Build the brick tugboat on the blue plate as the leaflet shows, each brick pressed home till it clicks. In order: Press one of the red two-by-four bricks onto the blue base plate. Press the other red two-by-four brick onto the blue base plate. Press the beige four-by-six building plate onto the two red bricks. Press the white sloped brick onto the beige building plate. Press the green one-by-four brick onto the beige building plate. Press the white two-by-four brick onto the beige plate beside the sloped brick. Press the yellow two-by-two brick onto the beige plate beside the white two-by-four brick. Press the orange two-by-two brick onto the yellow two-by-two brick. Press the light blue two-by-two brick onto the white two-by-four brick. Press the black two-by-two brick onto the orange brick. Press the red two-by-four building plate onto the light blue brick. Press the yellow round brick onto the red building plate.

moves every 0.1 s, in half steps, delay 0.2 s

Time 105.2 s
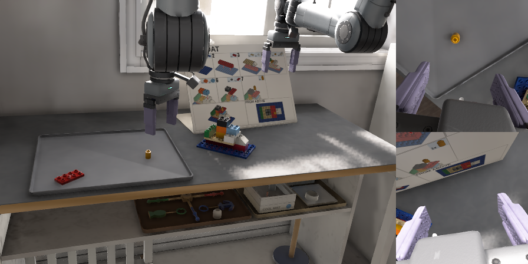C522 R575570577500600500596500529094e601524491 L477597493500600500552499585086e497522407

L413514445499508502500
L414514444500506500500e529500512
L414516444500506500500e520504523
L413514445499506502500e512506529
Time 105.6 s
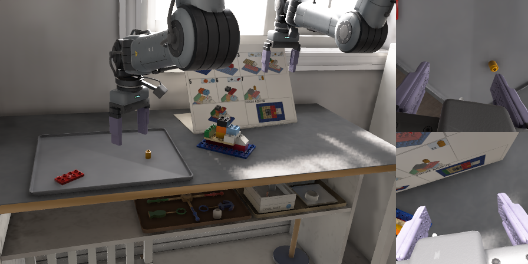C522 R575570577500600500596500529094e601524491 L459600481500600500557500582086e506521408

L415514445499506502500e502508534
L414518444500508500500e487512534
L417522446500506500500e474512530
L435524459
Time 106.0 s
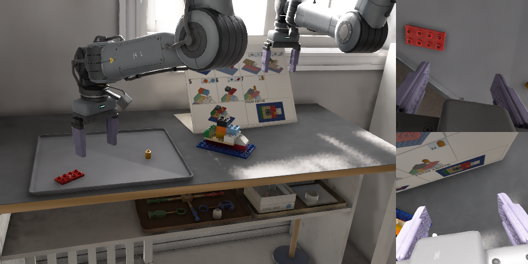C522 R575570577500600500596500529094e601524490 L440604468501600500562500579086e507523415

L459526475
L478522486499500502500
L493514496
L500508500
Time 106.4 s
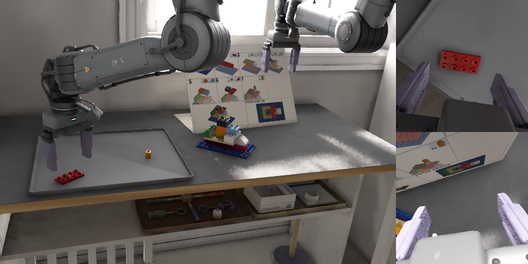C522 R575570577500600500596500529094e601524490 L430609462501600500563500578086e502524418

hold
hold
hold
L500514500500500500490
L498530499500498500500
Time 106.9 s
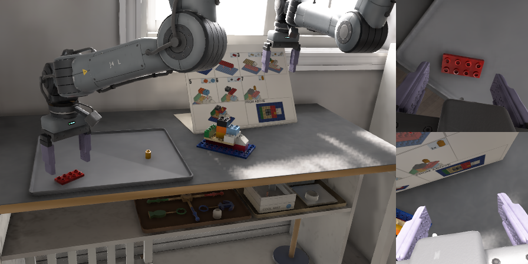C522 R575570577500600500596500529094e601524491 L429610462500600500563500578086e500525417

L498538499
L499536502
L500522500
L500506500
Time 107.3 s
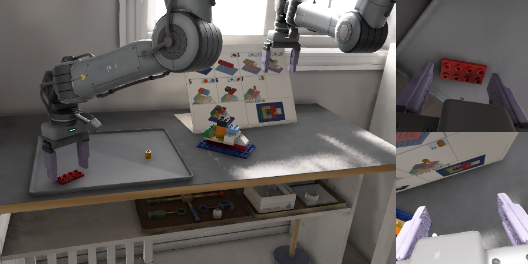C522 R575570577500600500596500529094e601524491 L429617462500600500562500578076e497525417

hold
L500498500500498500460
L500500500500498500460
L500500500500500500460
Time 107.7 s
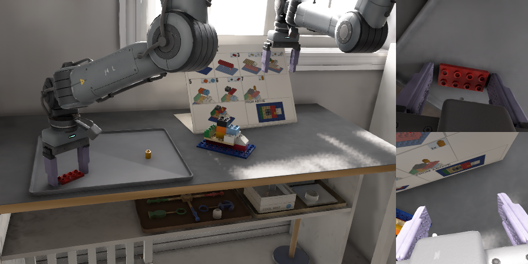C522 R575570577500600500596500529094e601524491 L429618462500600500562500579076e496525417

hold
hold
L500500500500500500460
L500500500500500500490
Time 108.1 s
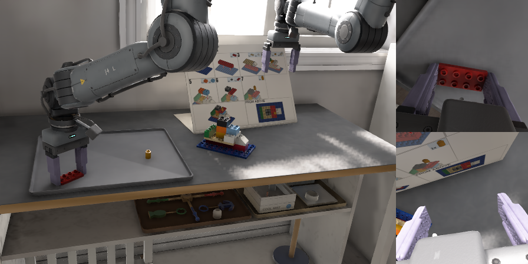C522 R575570577500600500596500529094e601524491 L429618462500600500562500579063e496525417

L500500500500500500490
L500500500500500500490
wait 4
L502480501
L507460504
L531448516
L557444531500498500500
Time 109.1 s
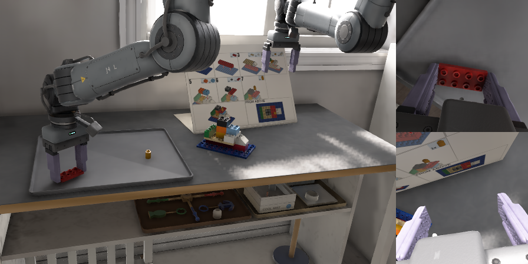C522 R575570577500600500596500529094e601524491 L430614462500600500562500579063e499525417

L578454544500496500500
L589470550500494500500
L592480553500494500500
L592482553501494498500
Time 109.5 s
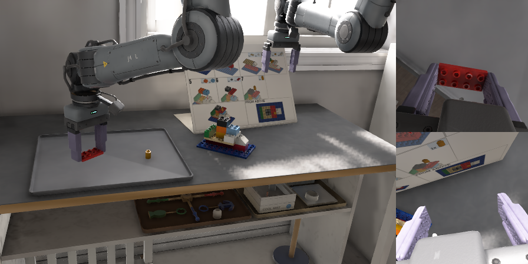C522 R575570577500600500596500529094e601524491 L443605470500600500560500580063e506523414

L593484552501492498500
L594484553500492500500
L594484553500494500500
L593484554501494498500
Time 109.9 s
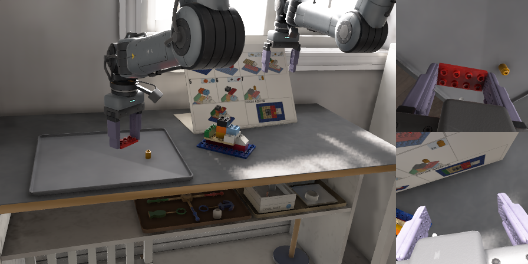C522 R575570577500600500596500529094e601524491 L466600483499600500555501584063e503520404

L593484554501494498500
L594484553501494498500
L594484553498494499500
L594484553498494499500
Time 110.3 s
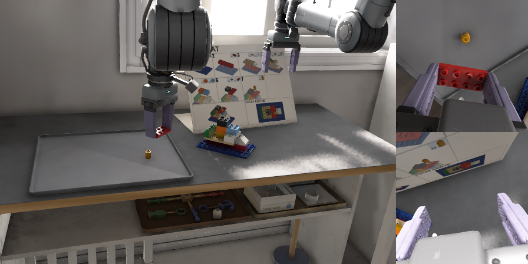C522 R575570577500600500596500529094e601524491 L486597494499600501550500586063e492522406

L593484554501494498500
L593484552501492498500
L594484550500494500500
L594486553500494500500
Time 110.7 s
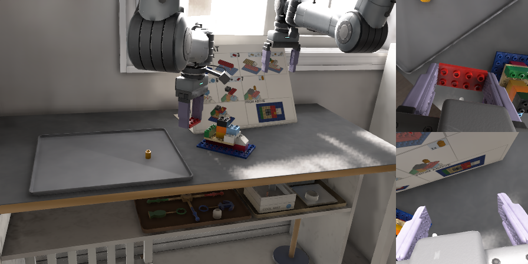C522 R575570577500600500596500529094e601524490 L507593506500600500546500589063e487526419

L596490554500494497500
L592494553500494497500
L574504540
L552514529
